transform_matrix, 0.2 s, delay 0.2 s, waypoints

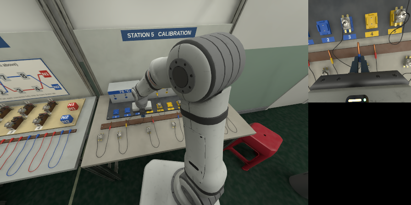R 411 268 77, 9 2 -100, 23 -97 0, 6. Base. Head 5 46. Camera 3 157 637, 69 6 -72, 9 -100 0
matrix: 0.969 0.230 0.087 0.411 0.229 -0.973 0.023 0.268 0.090 -0.002 -0.996 0.077; gripper: 0.006
base: 0.000 0.000 0.000
head: 0.089 0.808

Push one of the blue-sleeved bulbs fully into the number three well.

matrix: 0.969 0.234 0.075 0.487 0.234 -0.972 0.020 0.315 0.077 -0.001 -0.997 0.097; gripper: 0.000
base: 0.000 0.000 0.001
head: 0.078 0.805
